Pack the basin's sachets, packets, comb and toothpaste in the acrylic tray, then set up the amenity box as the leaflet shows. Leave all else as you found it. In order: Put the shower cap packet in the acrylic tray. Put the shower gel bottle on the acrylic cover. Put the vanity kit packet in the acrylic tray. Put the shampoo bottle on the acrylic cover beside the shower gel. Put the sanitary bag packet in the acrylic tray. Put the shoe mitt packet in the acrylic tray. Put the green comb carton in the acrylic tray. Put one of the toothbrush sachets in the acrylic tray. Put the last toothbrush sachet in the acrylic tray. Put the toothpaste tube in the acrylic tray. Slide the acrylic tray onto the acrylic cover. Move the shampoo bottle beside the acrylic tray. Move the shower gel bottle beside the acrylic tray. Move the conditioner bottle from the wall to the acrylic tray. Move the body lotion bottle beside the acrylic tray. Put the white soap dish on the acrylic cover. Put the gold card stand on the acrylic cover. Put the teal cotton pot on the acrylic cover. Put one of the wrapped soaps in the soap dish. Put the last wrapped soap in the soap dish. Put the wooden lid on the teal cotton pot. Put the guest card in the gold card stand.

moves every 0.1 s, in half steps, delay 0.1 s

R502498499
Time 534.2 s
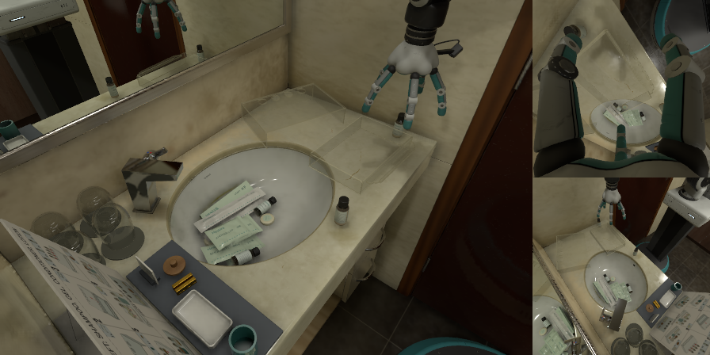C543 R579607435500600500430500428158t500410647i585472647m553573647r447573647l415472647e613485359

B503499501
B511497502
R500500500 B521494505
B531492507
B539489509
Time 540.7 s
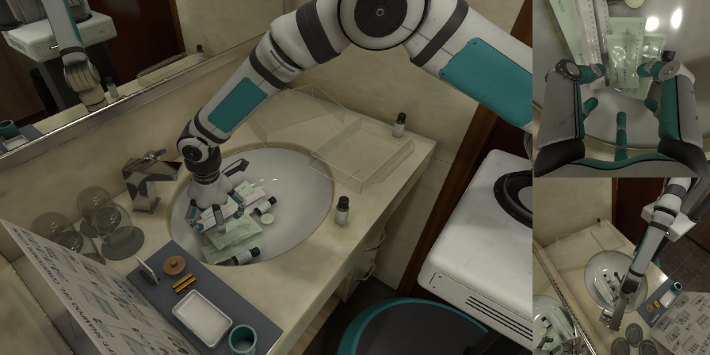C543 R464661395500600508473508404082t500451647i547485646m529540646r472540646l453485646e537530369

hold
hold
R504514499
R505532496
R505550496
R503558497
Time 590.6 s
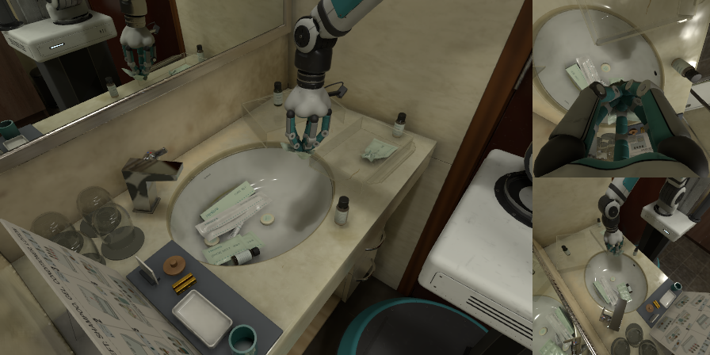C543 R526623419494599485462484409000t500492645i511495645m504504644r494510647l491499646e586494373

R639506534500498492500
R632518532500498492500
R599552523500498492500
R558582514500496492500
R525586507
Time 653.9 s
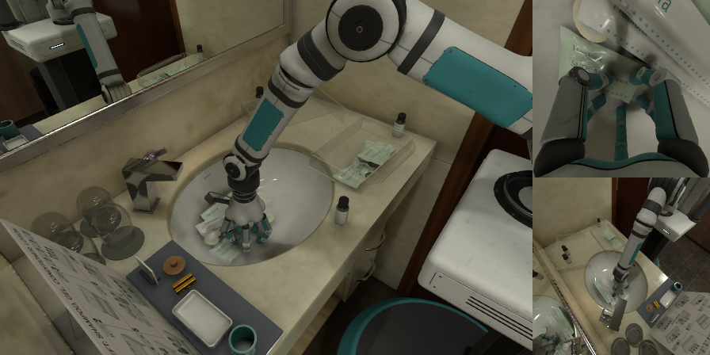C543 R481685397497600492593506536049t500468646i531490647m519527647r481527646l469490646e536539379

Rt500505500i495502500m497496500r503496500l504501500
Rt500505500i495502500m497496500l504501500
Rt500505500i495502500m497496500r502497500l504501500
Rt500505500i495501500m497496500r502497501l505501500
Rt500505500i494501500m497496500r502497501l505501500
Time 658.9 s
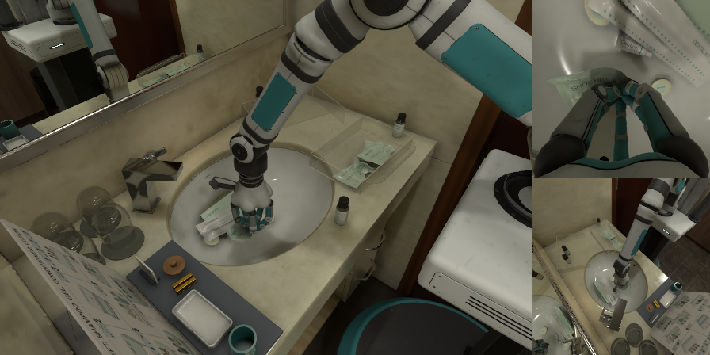C543 R486673397497600492593506536004t500492646i511497648m505508646r492511647l487497647e542527378

hold
hold
Rt500501500
hold
hold
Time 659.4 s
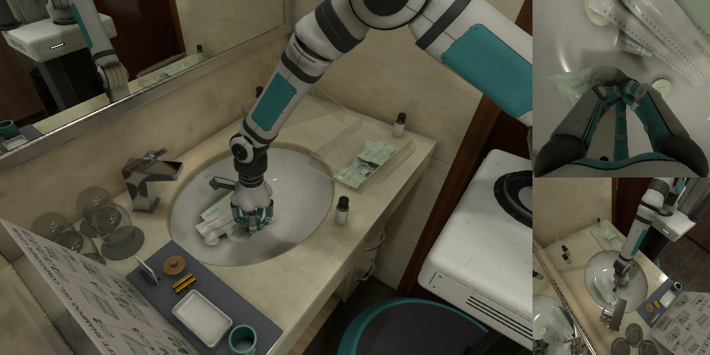C543 R486673397497600492593506536005t500492647i512496649m505508647r492511647l487497647e542527378

Rm499498499r502498499
Rl503500499
hold
Ri495502498
hold
hold
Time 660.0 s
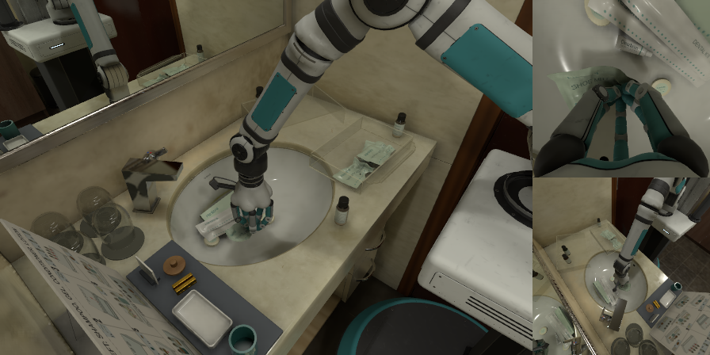C543 R486673397497600492593506536004t500492647i512496649m505508647r492510647l488496647e542527378

hold
R504498501500504500500i494501497
R513504502500514500500
R523510506500528500500
R532514509500542500500
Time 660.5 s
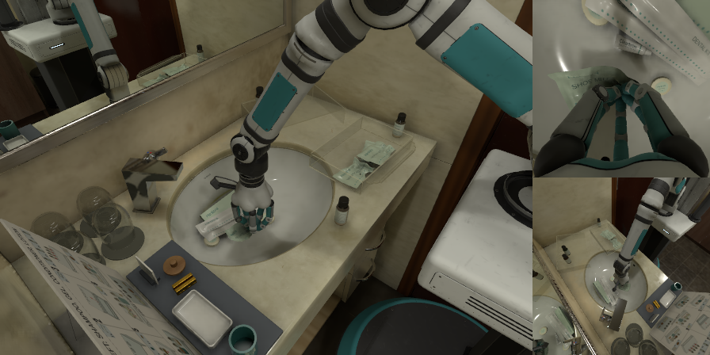C543 R487673397497600492595506532004t500492647i512496649m505508647r492510647l488496647e543527378

R538518510500550500500
R536522508500548500500
R527524507500538500500
R516526504501522502500
R509526502
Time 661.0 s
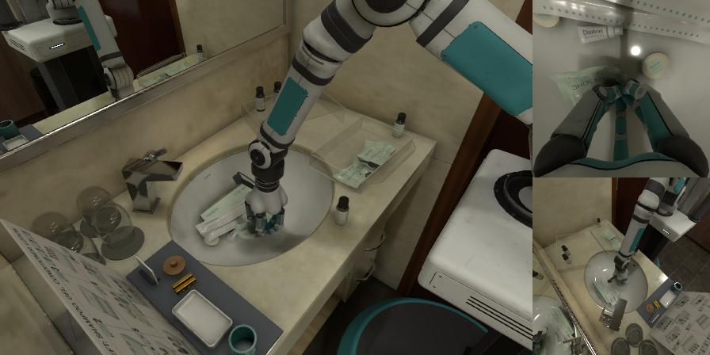C543 R495679400494600494600506493004t500492647i512496649m505508647r492510647l488496647e544528381

R504516501500502500500
R502504501
hold
hold
hold
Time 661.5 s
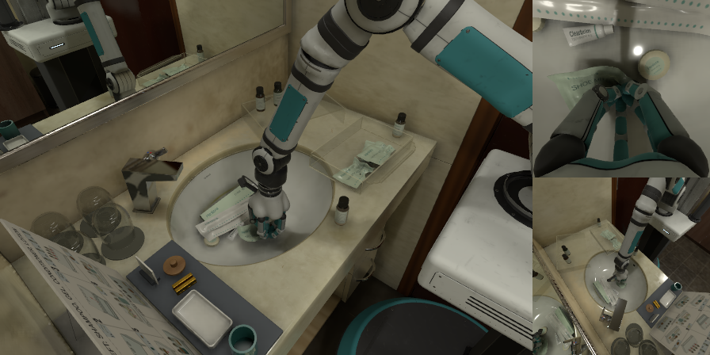C543 R496683400493600494599506489004t500492647i512496649m505508647r492510647l488496647e542530382

Rt500495500i500500498m503503500r499503499l497499499
Rt500484501i512496499m510513501r492511500l487496500
Rt500473501i521493498m515520500r488517499l480493499
Rt500482499i520493499m513518500r489516500l481494500
Rt500487499
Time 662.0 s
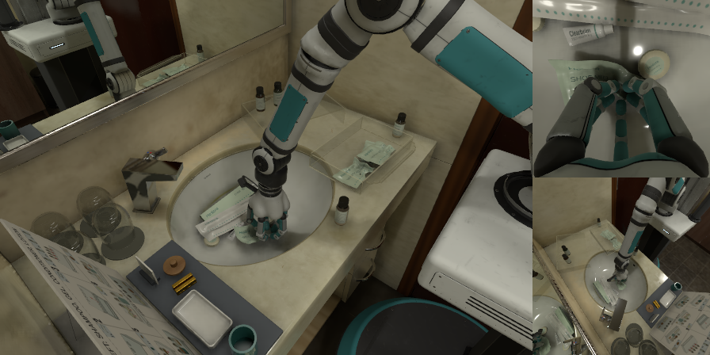C543 R496683400493600494599506489037t500472648i524492647m515521647r484521646l475492647e542530382

Rt500495499
hold
Ri501500500m501501500
hold
hold
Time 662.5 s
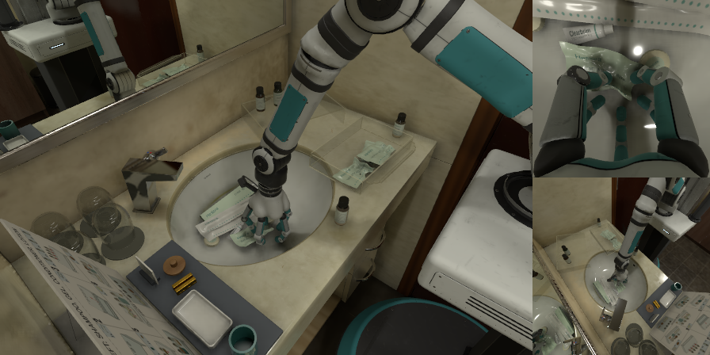C543 R496683400493600494599506489055t500464647i534489647m521529647r479529647l466489647e542530382

hold
hold
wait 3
R502496499
R502488499
R502476499
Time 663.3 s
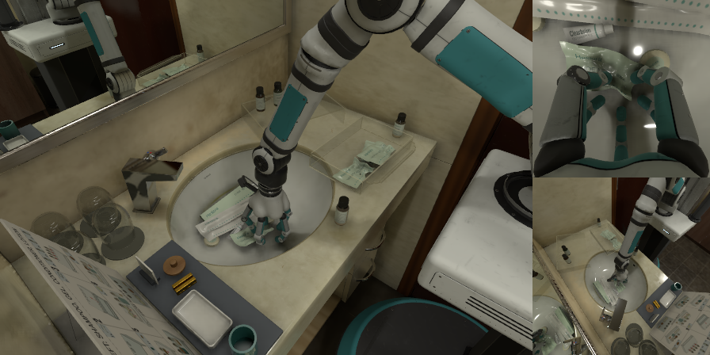C543 R496682400493600494599506489055t500464647i534489647m521529647r479529647l466489647e543529382

R500470500500494500500
R496470499500486500500
R490478495500470500500
R482484489500456500500
R475490485500440500500
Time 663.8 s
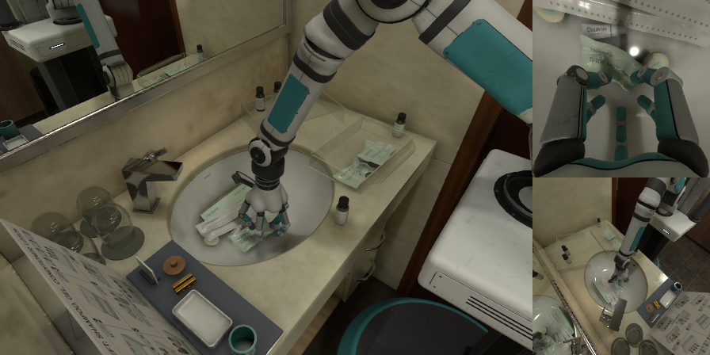C543 R493676399495600493599506509055t500464647i534489647m521529647r479529647l466489647e544526380

R472492483499428498500
R470494484499422498500
R468494482500420500500
R468494482500420500500
R470492482500420500500
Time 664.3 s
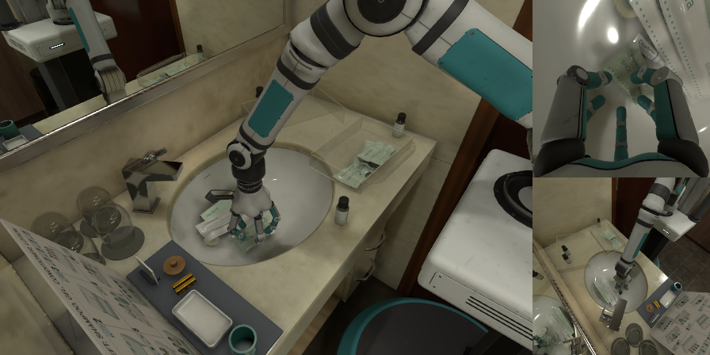C543 R486675394501600492574505567055t500464647i534489647m521529647r479529647l466489647e541529377

R472492483499426498500
R475494485499436498500
R480496489500452500500
R489496493500466500500
R495496497498482501500
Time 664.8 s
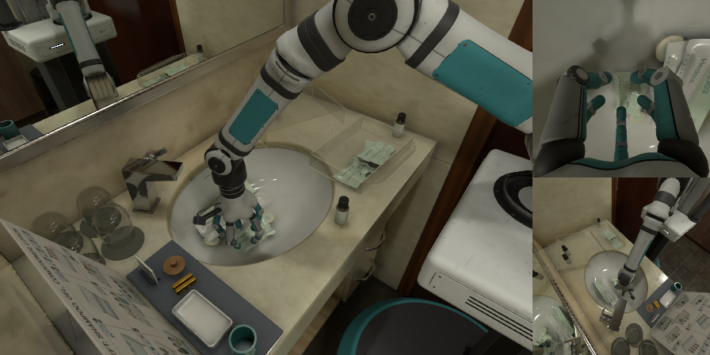C543 R479674391507600494526504596055t500464647i534489647m521529647r479529647l466489647e537533373

hold
R502498499
hold
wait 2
R505514511500508500500t500497500i503499500m502502500r498502500l498499500
R506530519498514501500
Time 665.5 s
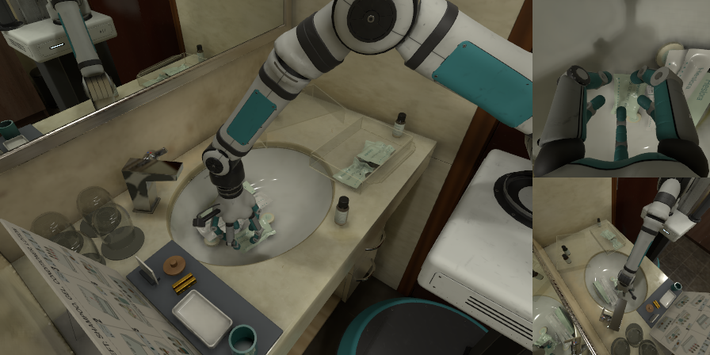C543 R478673390507600494521505598055t500464647i534489647m521529647r479529647l466489647e537533373

R505542517498512501500
R503542512498508501500
R503536503
R501524502
R502512499
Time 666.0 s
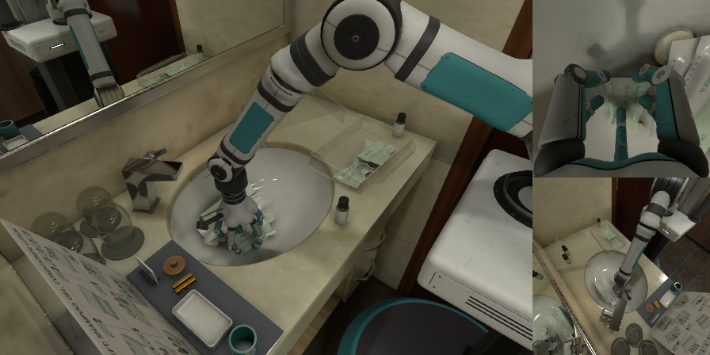C543 R479683394507599491530506595061t500461647i537488647m523531647r477531647l464488647e534541376

hold
hold
Rt500502500i498501500m499499500r501499500l502501500
Rt500505500i495502500m497496500r503496500l505502500
Ri495502500l505502500
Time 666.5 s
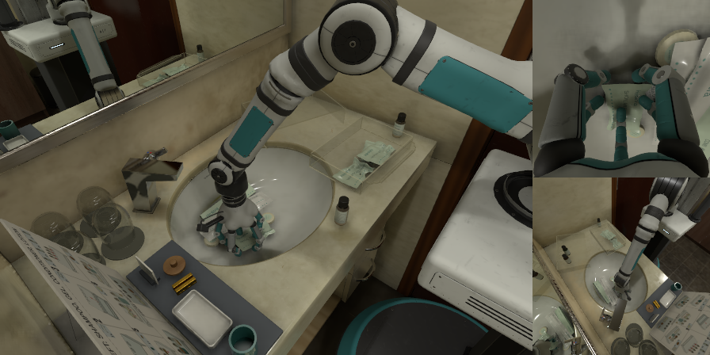C543 R479685393506599492529506595060t500462647i537488647m523531647r477531647l464488647e533542377

Rt500505500i495502500m497496500r503496500l506502500
Rt500505500i494502500m497496500r503496500l506502500
Rt500505500i494502500m497496500r503496500l506502500
Rt500505500i494502500m497496500r503496500l506502500
Rt500505500i494502500m497496500r503495500l506502500
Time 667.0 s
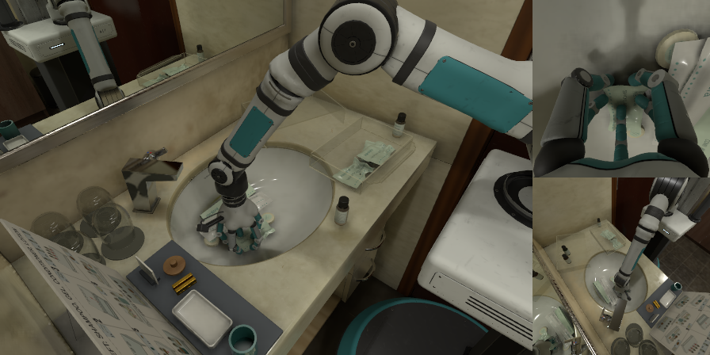C543 R479685393506599492529506595044t500471647i528491647m518525647r482524647l473491647e533542377

Rt500505500i494502500m497496500r503495500l506502500
Rt500505500i494502500m497496500r504495500l507502500
Rt500505500i494502499m496495499r504495499l507502499
Rt500505500i494502499r504495499l507502499
Rt500505500i494502500m496495500r504495500l507503499
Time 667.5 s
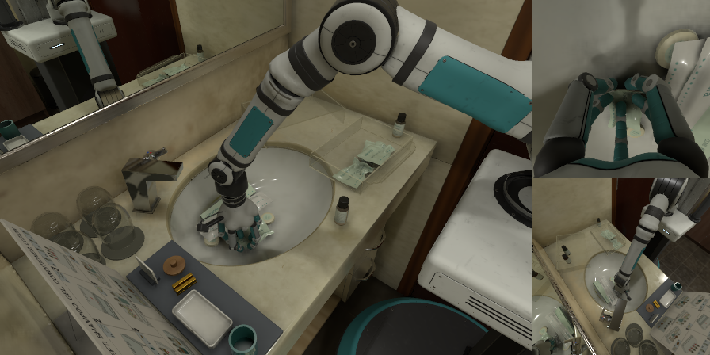C543 R479685394506599492529506595031t500477647i521493647m515520647r486519647l480493648e533542377

Rt500505500i495501500r503496500l506502499
Rt500505500i495502500m497496500r504495500l506502500
Rt500506499i494502499m496495499r504494499l506502499
Rt500506499m496495499r504494499
Rt500506499i496501499m496495499r504494499
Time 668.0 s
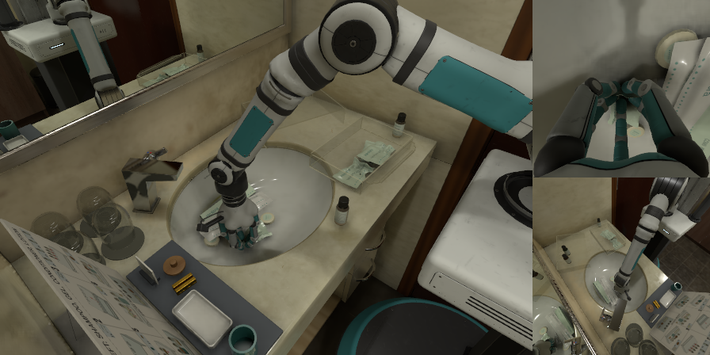C543 R479685394506599492529506595018t500485647i513496647m512515648r490513648l487496648e533542377

Rm495495499l503501498
Rm495494499
Rt500505497i494502497m496495496r504494496l508502496
Rt500508495i489504494m493491493r507490493l513503493
R504502499t500511494i486506492m491488491r508487491l517504491
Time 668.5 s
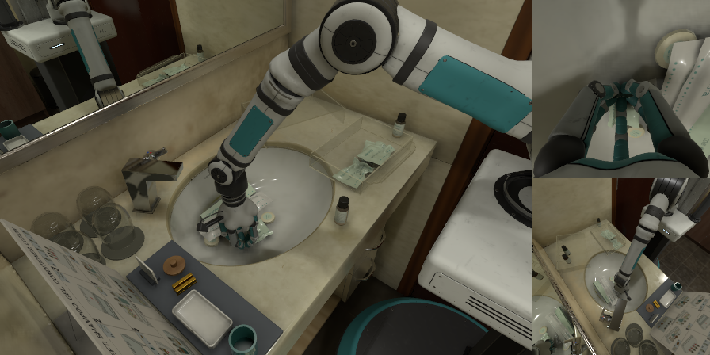C543 R479685394506599492529506595010t500487647i511495647m509512648r494510647l486497648e533542377

Rr507488492
hold
R502502499
hold
hold
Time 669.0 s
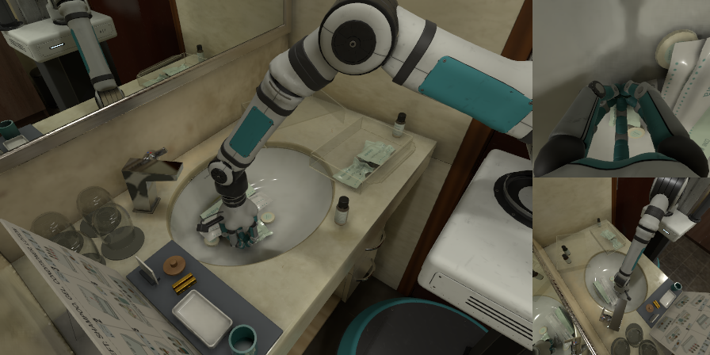C543 R479685393506599492529506595007t500488647i509495646m507512647r495508646l487499647e533542377

hold
hold
hold
hold
hold
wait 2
